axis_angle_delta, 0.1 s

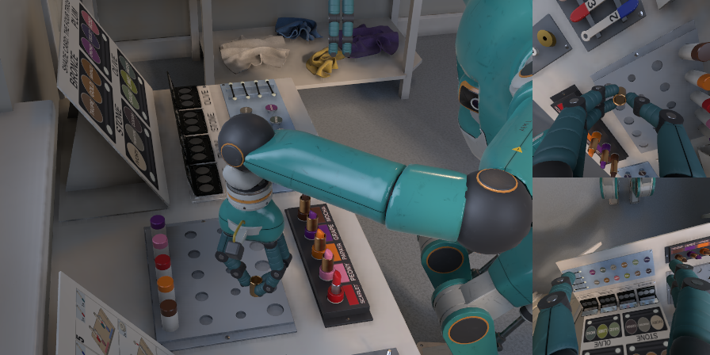R 385 -49 256, 0 0 -100, 0 100 0, 126, tips 0 -75 146, 12 74 147, -12 74 147. L 527 387 73, -4 2 -100, 94 -33 -4, 9, tips 0 14 146, 12 -11 147, -12 -13 147. Camera 518 1133 816, -1 -80 -60, -100 1 0

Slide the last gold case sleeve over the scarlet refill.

right position: 0.0 0.0 0.0; rotation: -0.63 -0.66 0.41 0.1
left position: -4.7 -1.1 1.7; rotation: -0.54 0.84 0.03 0.5; gripper: 0.0; thumb: 0.0 -0.6 -0.2; index: 0.0 0.6 -0.2; middle: 0.0 0.5 -0.2
